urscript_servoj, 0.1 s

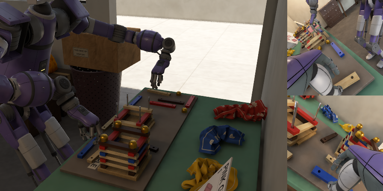R joints 89 66 -103 137 16 -68 87, 385 -189 46, 0 -1 -100, 100 4 0, 28, tips 15 25 124, 24 69 126, 6 68 126, -10 40 66. L joints 65 63 -44 67 108 -90 -103, 436 403 57, -1 -1 -100, 12 99 -1, 27, tips 15 -26 124, 24 -68 125, 6 -68 125, -10 -40 66. Torso joints 444. Base. Camera 922 -1007 634, -34 85 -39, 93 37 1
servoj([1.5557, 1.1554, -1.8019, 2.3857, 0.2871, -1.1872, 1.5231]) # right
rq_move(181) # right
set_thumb([0.015, 0.025, 0.124]) # right
set_index([0.024, 0.069, 0.126]) # right
set_middle([0.006, 0.068, 0.126]) # right
set_ring([-0.010, 0.040, 0.066]) # right
servoj([1.1413, 1.0947, -0.7723, 1.1619, 1.8830, -1.5703, -1.7913]) # left
rq_move(182) # left
set_thumb([0.015, -0.026, 0.124]) # left
set_index([0.024, -0.068, 0.125]) # left
set_middle([0.006, -0.068, 0.125]) # left
set_ring([-0.010, -0.040, 0.066]) # left
set_torso([0.444])
set_base([0.000, 0.000, 0.0000])

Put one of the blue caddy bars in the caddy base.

rq_move(180) # right
servoj([1.1284, 1.0823, -0.7742, 1.1455, 1.8716, -1.5547, -1.8156]) # left
set_ring([-0.010, -0.041, 0.066]) # left
